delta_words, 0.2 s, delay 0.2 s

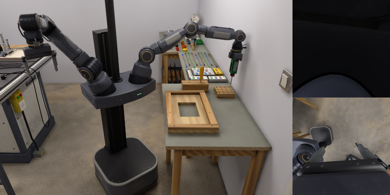R -496 408 990, 0 100 0, -83 0 -56, 110. L 595 610 1469, 0 100 0, -1 0 -100, 42. Base. Camera 810, -1 49 87, 100 2 0

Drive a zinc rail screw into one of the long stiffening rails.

R right 0 tipaway 0 L left 11 up 41 near 11 tipaway 0 close 10 B500500500
